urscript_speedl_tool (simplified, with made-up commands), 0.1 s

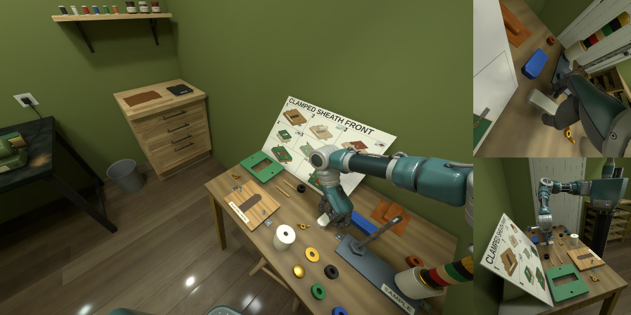R 326 545 281, -12 99 -8, 57 0 -82, 44, tips 15 18 124, 23 76 125, 6 77 125, -10 40 66, -21 39 60. Base. Camera 1352, 0 68 73, 100 0 0

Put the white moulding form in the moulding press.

speedl(in_tool([0.000, 0.000, 0.000, 0.00, 0.00, 0.00]), a=5)
rq_move(138)
set_thumb([0.000, 0.000, 0.000])
set_index([0.000, 0.000, 0.000])
set_middle([0.000, 0.000, 0.000])
set_ring([0.000, 0.000, 0.000])
set_little([0.000, 0.000, 0.000])
set_base([0.000, 0.000, 0.00])
